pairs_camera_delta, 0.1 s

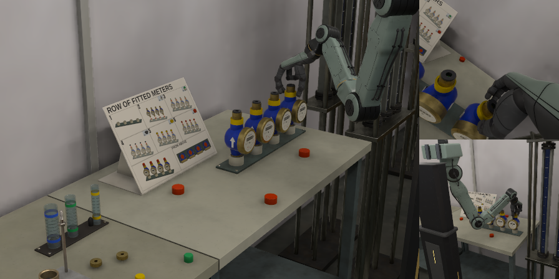R 308 -187 2564, -4 94 35, -82 -23 53, 53, tips 19 20 149, 31 92 150, 8 91 150, -14 49 77. Base. Camera 941, 0 -93 -37

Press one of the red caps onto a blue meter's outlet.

grip=-1 thumb thumb_x=+0 thumb_y=+0 thumb_z=+0 index index_x=+0 index_y=+0 index_z=+0 middle middle_x=+0 middle_y=+0 middle_z=+0 ring ring_x=+0 ring_y=+0 ring_z=+2 | base forward=+0 left=+0 turn_left=+0.0
